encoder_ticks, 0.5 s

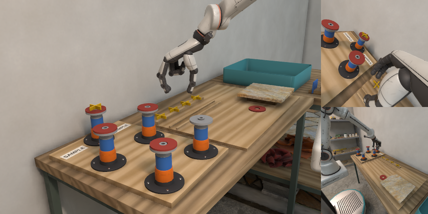R joints 6 15 109 27 28 -55, 675 2 1009, 1 1 -100, 97 25 1, 63, tips 21 24 177, 34 109 178, 9 109 178, -14 57 93, -30 56 84. Torso joints 541. Base. Camera 151 1050 1355, 47 -81 -34, -87 -49 -4
2122,2215,3290,2352,2365,1420,63,21,24,177,34,109,178,9,109,178,-14,57,93,-30,56,84,541,0,0,2048

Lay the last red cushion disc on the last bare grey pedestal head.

2261,2151,3403,2450,2352,1276,55,21,28,176,34,106,178,9,106,177,-14,58,92,-29,55,84,541,0,0,2048
